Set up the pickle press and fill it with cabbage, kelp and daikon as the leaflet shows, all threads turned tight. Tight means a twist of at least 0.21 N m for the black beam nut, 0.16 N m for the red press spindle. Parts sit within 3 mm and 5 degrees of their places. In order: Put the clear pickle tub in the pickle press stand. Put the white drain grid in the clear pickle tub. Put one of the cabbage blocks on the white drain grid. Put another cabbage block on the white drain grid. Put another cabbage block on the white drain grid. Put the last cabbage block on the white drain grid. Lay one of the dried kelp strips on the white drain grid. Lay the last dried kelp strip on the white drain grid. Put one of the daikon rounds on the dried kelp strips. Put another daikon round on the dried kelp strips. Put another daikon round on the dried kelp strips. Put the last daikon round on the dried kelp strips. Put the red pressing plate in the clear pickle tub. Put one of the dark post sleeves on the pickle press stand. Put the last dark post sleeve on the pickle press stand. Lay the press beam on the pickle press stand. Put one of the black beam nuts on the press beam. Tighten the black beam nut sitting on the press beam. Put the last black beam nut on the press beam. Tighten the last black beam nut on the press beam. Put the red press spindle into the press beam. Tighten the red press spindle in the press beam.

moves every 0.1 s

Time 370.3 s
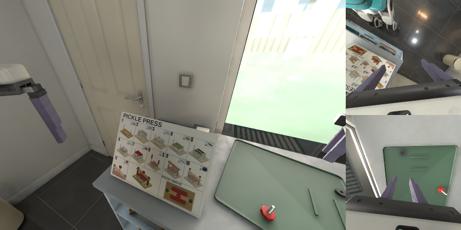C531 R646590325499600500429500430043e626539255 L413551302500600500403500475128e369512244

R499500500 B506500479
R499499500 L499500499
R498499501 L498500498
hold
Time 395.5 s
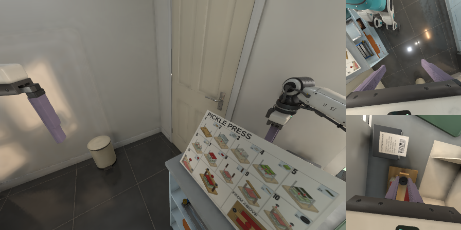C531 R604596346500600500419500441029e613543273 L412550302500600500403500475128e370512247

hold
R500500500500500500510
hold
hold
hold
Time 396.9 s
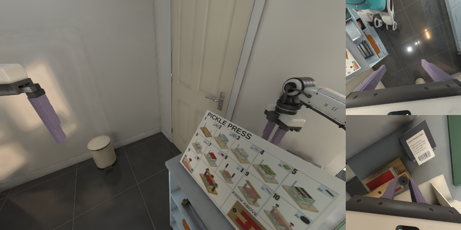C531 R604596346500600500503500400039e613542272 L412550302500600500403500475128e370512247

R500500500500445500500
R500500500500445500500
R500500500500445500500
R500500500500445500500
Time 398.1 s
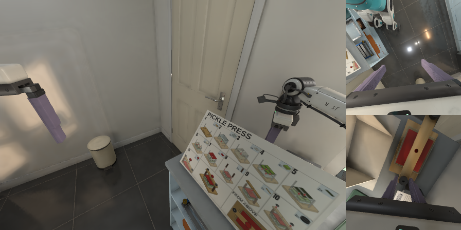C531 R604596346500600500556500583039e613541272 L412550302500600500403500475128e370512247

R500500500500445500500
R500500500500445500500
R500500500500445500500
R500500500500445500500
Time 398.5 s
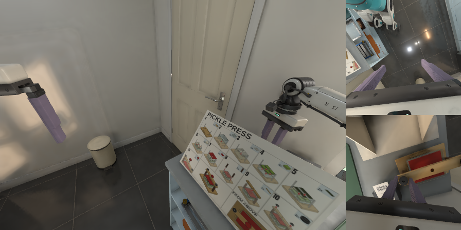C531 R604596346500600500476500597039e613541272 L412550302500600500403500475128e370512247

R500500500500445500500
R500500500500445500500
R500500500500445500500
R500500500500448500500
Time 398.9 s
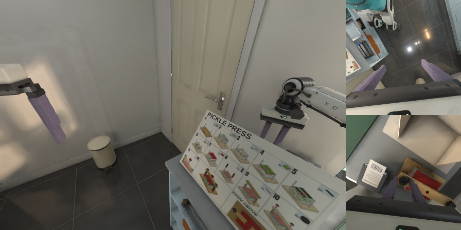C531 R604596346500600500412500547039e613540272 L412550302500600500403500475128e370512247

R500500500500465500500
R500500500500483500500
hold
hold
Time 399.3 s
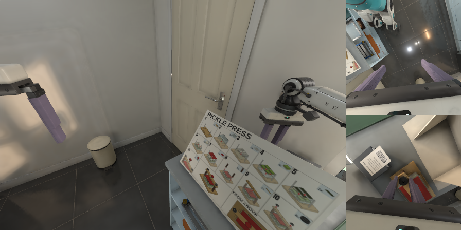C531 R604596346500600500401500515039e613540272 L412550302500600500403500475128e370512247

hold
R500500500500500500485
hold
hold
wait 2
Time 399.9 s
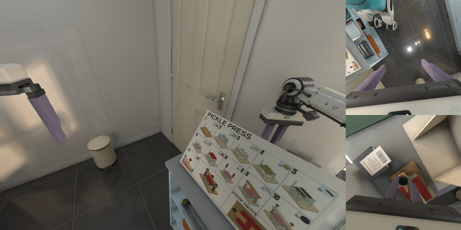C531 R604596346500600500401500515029e613540272 L412550302500600500403500475128e370512247

hold
R500500500500512500500
R500500500500534500494
R500500500500548500500
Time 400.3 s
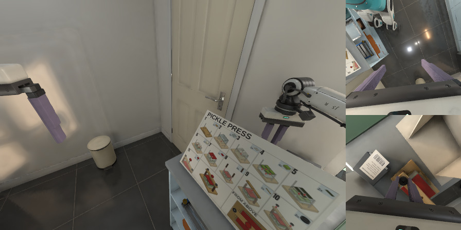C531 R604596346500600500407500538029e613541272 L412550302500600500403500475128e370512247

R500500500500552500500
R501500500500553500500e502498499
R501500500500553500500
R501500500500553500500
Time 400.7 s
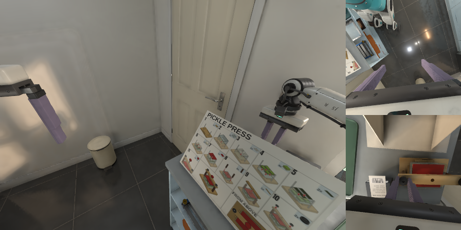C531 R604597346500600500462500593029e614541272 L412551302500600500403500475128e370512247

R501500500500554500500
R501500500500554500500
R501500500500553500500
R501500500500553500500
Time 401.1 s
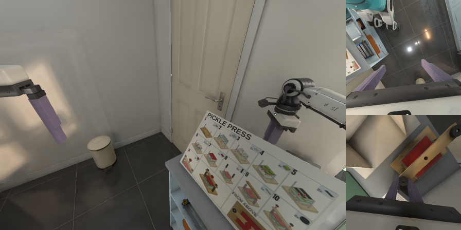C531 R604597346500600500541500591029e613541272 L412551302500600500403500475128e370512247

R501500500500553500500
R501500499500553500500
R501500499500553500500
R501500499500553500500
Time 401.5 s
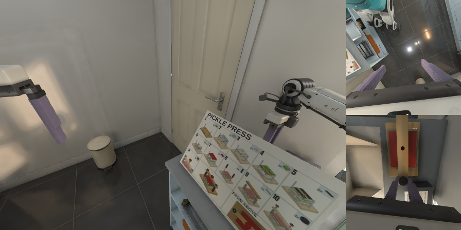C531 R604597346500600500594500534029e614542272 L412551302500600500403500475128e370512247

R500500499500554500500
R500500499500554500500
R500500499500553500500
R500500499499553500500
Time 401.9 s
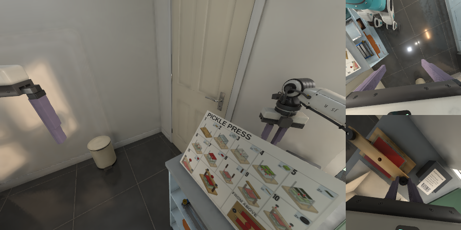C531 R604597346500600501589500455029e614543272 L412551302500600500403500475128e370512247

R500500499499553500500
R500500499500553500500
R500500499500553500500e501497500
R500500499500553500500
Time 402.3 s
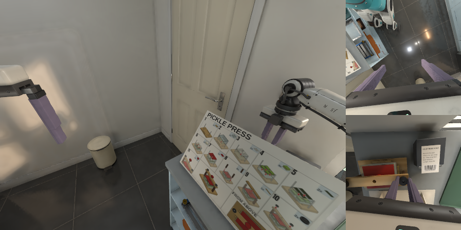C531 R604597346500600500529500404029e613543272 L412551302500600500403500475128e370512247

R500500500500553500500
R500500500500553501500
R500500500500553501500
R500500500500553500500
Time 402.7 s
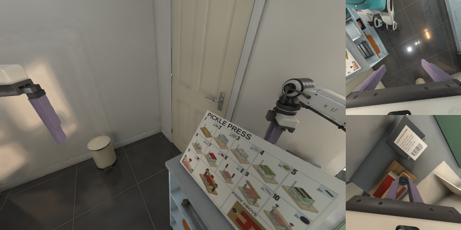C531 R605597346500600500451500413029e613543272 L412551302500600500403500475128e370512247

R500500500500553500500
R500500500500541500500
R500500500500520500500
hold
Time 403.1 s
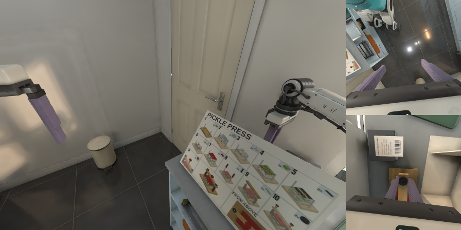C531 R604597346500600500412500453029e613544272 L412551302500600500403500475128e370512247

hold
R500500500500500500510
hold
hold
hold
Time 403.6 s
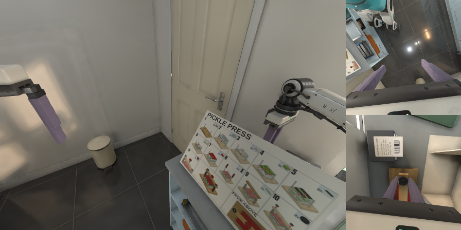C531 R604597346500600500411500454039e613544272 L412551302500600500403500475128e370512247

hold
hold
R500500500500496500500
R500500500500477500500
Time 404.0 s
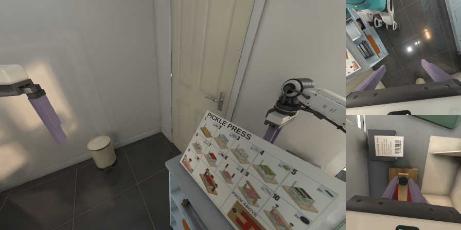C531 R604597346500600500415500448039e613544272 L412551302500600500403500475128e370512247

R500500500500456500500
R500500500500447500500
R500500500500445500500
R500500500500445500500
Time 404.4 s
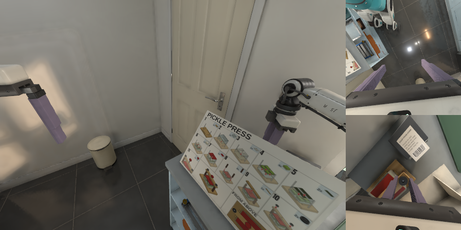C531 R604597346500600500478500402039e613543272 L412551302500600500403500475128e370512247

R500500500500445500500
R500500500500445500500
R500500500500445500500
R500500500500445500500
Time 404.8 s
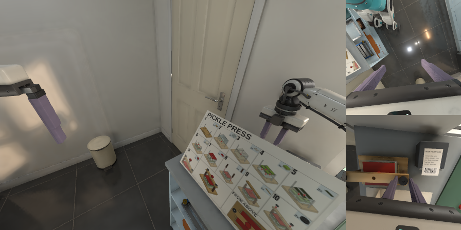C531 R604597346500600500558500418039e613543272 L412551302500600500403500475128e370512247

R500500500500445500500
R500500500500445500500
R500500500500445500500
R500500500501445500500
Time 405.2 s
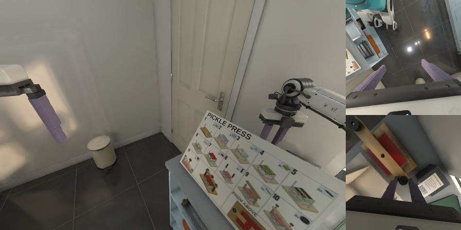C531 R604597346500600500599500488039e613542272 L412551302500600500403500475128e370512247

R500500501501445500500
R500500500500445500500
R500500500500445500500
R500500500500445500500
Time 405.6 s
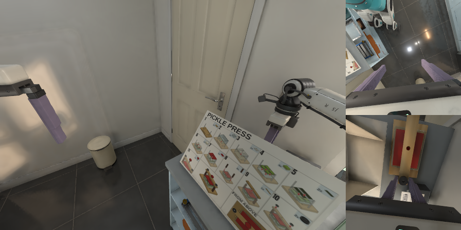C531 R605597346500600500575500566039e614542272 L412551302500600500403500475128e370512247

R500500500500445500500
R499500500500445500500
R500500500500445500500
R500500500500445500500
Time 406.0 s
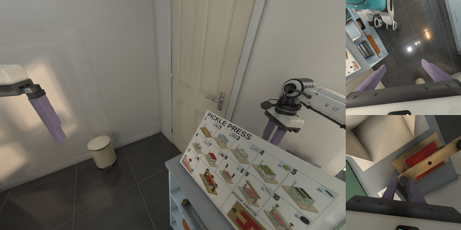C531 R604597346500600500502500600039e614541272 L412551302500600500403500475128e370512247

R500500500500445500500
R500500500500445499500
R500500500500445499500
R500500500500445500500
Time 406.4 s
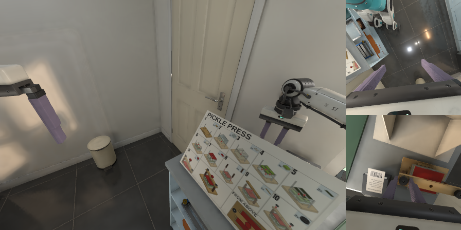C531 R604597346500600500427500568039e614541272 L412551302500600500403500475128e370512247

R500500500500449500500
R501500500500465500500
R500500500500483500500
R500500500500494500500
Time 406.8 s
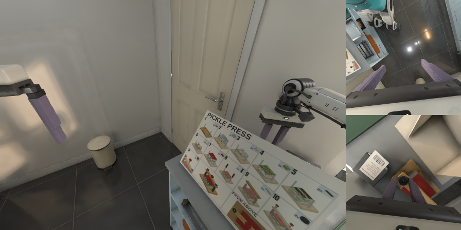C531 R604597346500600500405500530039e614541272 L412551302500600500403500475128e370512247

hold
hold
R500500500500501500485
hold
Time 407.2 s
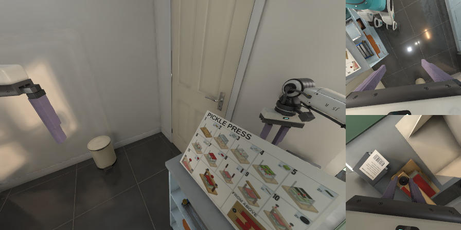C531 R604597346500600500405500530037e614541272 L412551302500600500403500475128e370512247

hold
hold
R500500500500504500500
R500500500500523500494
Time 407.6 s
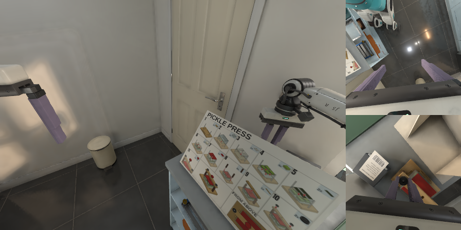C531 R604597346500600500407500537029e614541272 L412551302500600500403500475128e370512247

R500500500500544500500
R500500500500553500500
R500500500500554500500
R500500500500555500500
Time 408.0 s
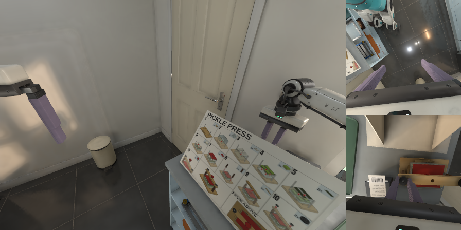C531 R604597346500600500461500592029e614541272 L412551302500600500403500475128e370512247

R500500500500555500500e500498501
R500500500500555501500
R500500500500555501500
R500500500500555500500
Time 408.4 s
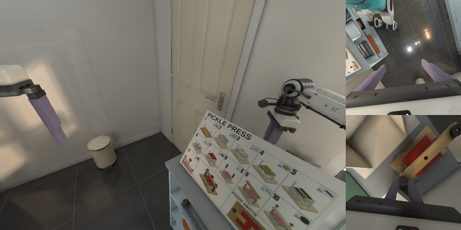C531 R604597346500600500542500591029e614541272 L412551302500600500403500475128e370512247

R500500500500555500500
R500500500500555501500
R500500500500555501500
R500500500500556500500
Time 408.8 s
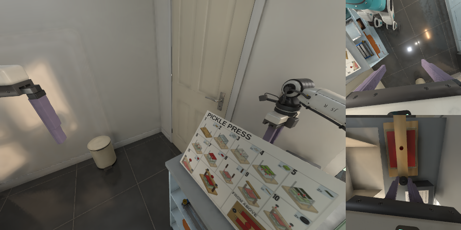C531 R604597346500600500596500530029e614542272 L412551302500600500403500475128e370512247

R500500500500556500500
R500500500500555501500
R500500500500555501500
R500500500500555500500
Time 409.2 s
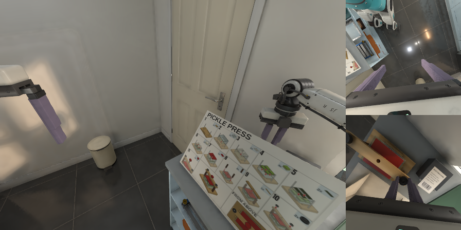C531 R604597346500600500586500448029e613543272 L412551302500600500403500475128e370512247

R500500500500555501500
R500500500500555501500
R500500500500555500500
R500500500500555500500e501497499
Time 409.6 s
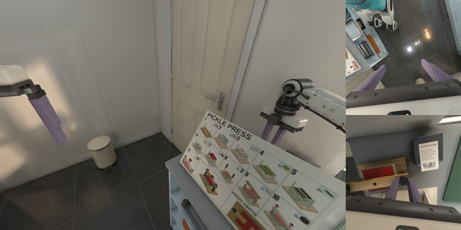C531 R604597346500600500519500402029e613544272 L412551302500600500403500475128e369512247

R500500500500555500500
R500500500500555500500
R500500500500555500500
R500500500500555500500
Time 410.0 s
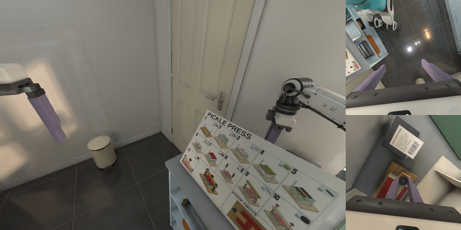C531 R604597346500600500440500420029e613543272 L412550302500600500403500475128e370512247

R500500500500552500500
R500500500500532500500
R500500500500511500500
hold
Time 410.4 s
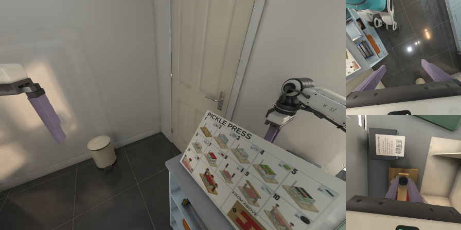C531 R604597346500600500414500449029e613543273 L412550302500600500403500475128e370512247

hold
R500500500500500500510
hold
hold
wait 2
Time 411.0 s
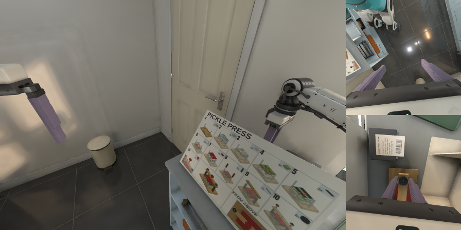C531 R604597346500600500414500449039e613543273 L412550302500600500403500475128e370512247

hold
R500500500500496500500
R500500500500477500500
R500500500501456500500
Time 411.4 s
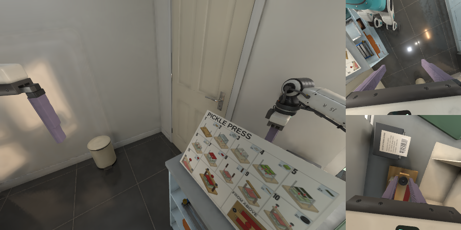C531 R604597346500600500429500430039e613543273 L412550302500600500403500475128e370512247

R500500500501447500500
R500500500500445500500
R500500500500445500500
R500500500500445500500
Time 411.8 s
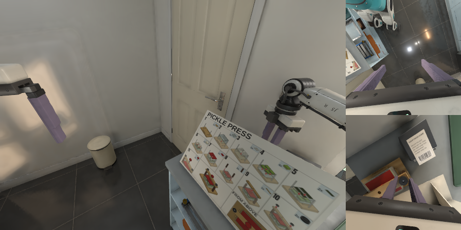C531 R604597346500600500504500400039e613543272 L412550302500600500403500475128e370512247

R500500500500445499500
R500500500500445499500
R500500500500445500500
R500500500500445500500
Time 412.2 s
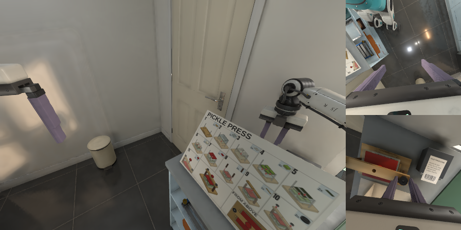C531 R604597346500600500577500436039e613542272 L412550302500600500403500475128e370512247

R500500500500445500500
R500500500500445500500
R500500500500445500500
R500500500500445500500
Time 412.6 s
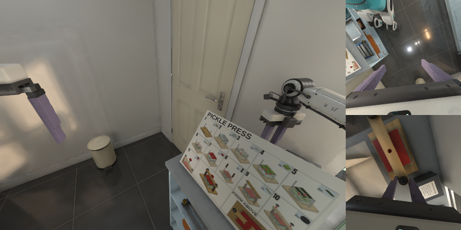C531 R604597346500600500599500514039e613542272 L412550302500600500403500475128e370512247

R500500500500445500500
R500500500500445500500
R500500500500445501500
R500500500500445500500
